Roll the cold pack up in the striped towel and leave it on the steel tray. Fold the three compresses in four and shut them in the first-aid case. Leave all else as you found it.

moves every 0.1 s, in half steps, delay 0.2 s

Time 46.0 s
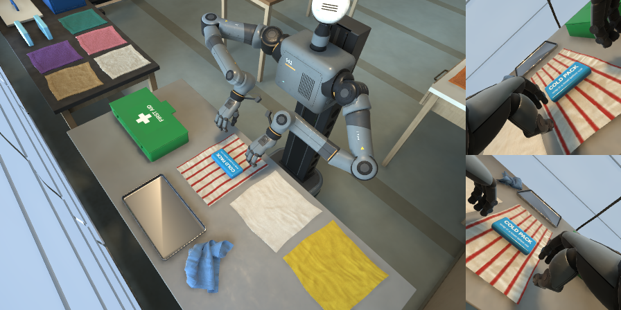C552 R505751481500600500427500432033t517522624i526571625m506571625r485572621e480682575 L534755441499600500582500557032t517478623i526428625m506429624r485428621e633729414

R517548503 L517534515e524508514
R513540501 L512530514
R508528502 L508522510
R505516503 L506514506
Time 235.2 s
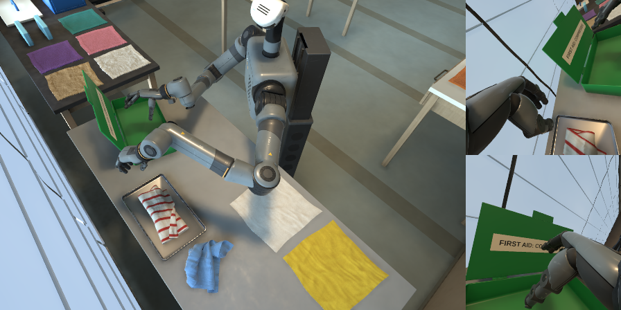C552 R407730482454585473411455512096t517489623i528600625m506605625r482605621e481738569 L423721403492600501598508481032t517478623i526429624m506429625r485428621e536698378

R513524489524476484500 L556516496499490495500
R512524491519474483500 L555518497500492496500
R511522490516470484500 L555520497500492496500
R509522489516470484500 L556520500500492493500
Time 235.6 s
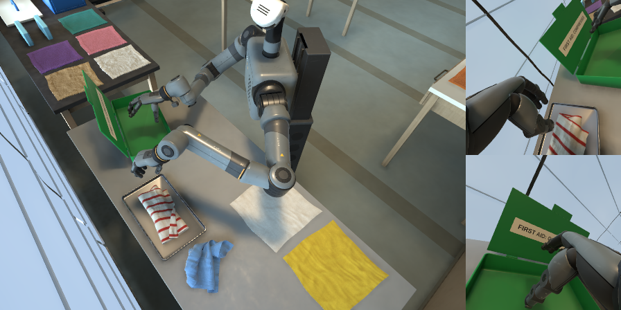C552 R410735480466592481407464491096t517489623i528600625m506605625r482605621e479736570 L434724402494600500599506488033t517478623i526429624m506429625r485428621e547701379

R508524491516470484500 L552518503499492495500
R506526490516470484500e483478506 L547516502500492496500
R505528491515472486500 L540516503500494496500
R504532493515474486500 L533514503499494497500
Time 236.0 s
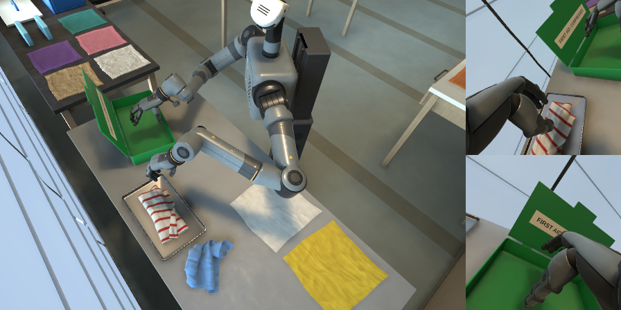C552 R412741478481597487409478466096t517489623i528600625m506605625r482605621e475732571 L446728402497600500600503495033t517478623i526429624m506429625r485428621e557707382

R502536497513478487500 L527510505499496497500
R503540499511484490500 L521508503499496497500
R502546501508492491500 L515506502
R500548500505496491500 L508504502
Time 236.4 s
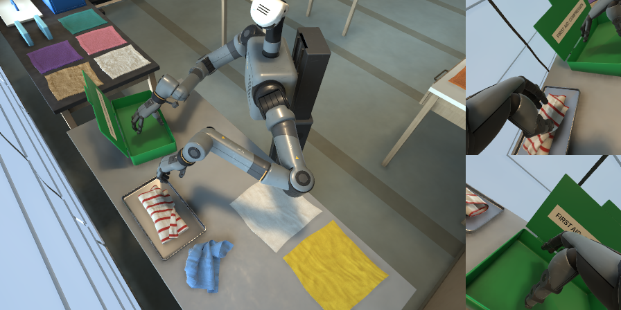C552 R413748477493600496415492448096t517489623i528600625m506605625r482605621e473729571 L453731402499600500600501499033t517478623i526429624m506429625r485428621e562709384

R500544500503500495500
R500538500502500497500
R500526500502500497500
R500516500
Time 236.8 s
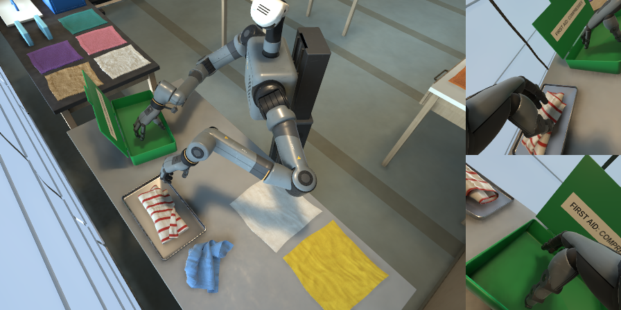C552 R414758477498600499416498446096t517489623i528600625m506605625r482605621e475731570 L454731402500600500600500499033t517478623i526429624m506429625r485428621e563710384

hold
hold
hold
R503500502
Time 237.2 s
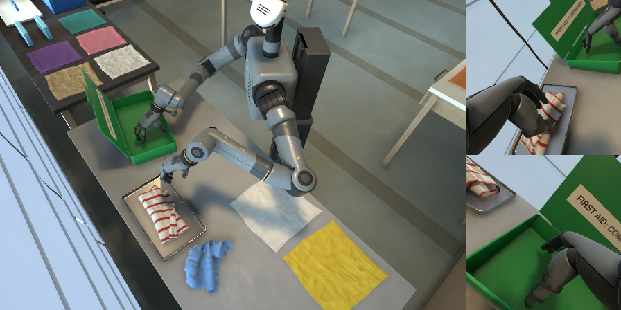C552 R414761477500600500416500446096t517489623i528600625m506605625r482605621e475731570 L454731402500600500600500499033t517478623i526429624m506429625r485428621e563710384

R507500504
R511500509
R515498511
R515500514
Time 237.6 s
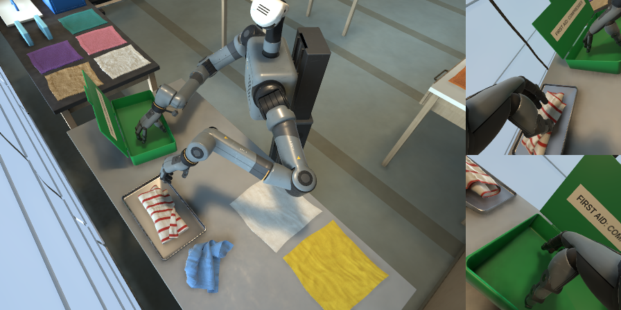C552 R415761478499600500416500446096t517489623i528600625m506605625r482605621e476732571 L454731402500600500600500499033t517478623i526429624m506429625r485428621e563710384

R518500513
R518500513
R520502514t500494499
R523504516t500490498
